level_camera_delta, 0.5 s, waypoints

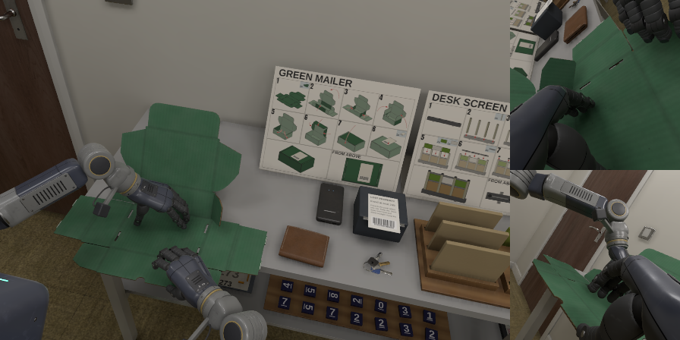R -149 780 486, -54 70 47, -45 -70 55, 43, tips 15 18 125, 21 76 126, 4 76 126, -12 77 122, -28 79 109. L -187 800 652, 2 99 10, -100 2 0, 96, tips 15 12 123, 21 -104 125, 4 -106 125, -13 -106 122, -28 -104 102. Base. Camera 1568, 4 68 73, 100 -6 0

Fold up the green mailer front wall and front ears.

R477530516520508495499t500501500i500499500m500500500r500499500l500499500 L500513501499494500500t500500500i500499500m500500500r500501500l500500500 B500500500
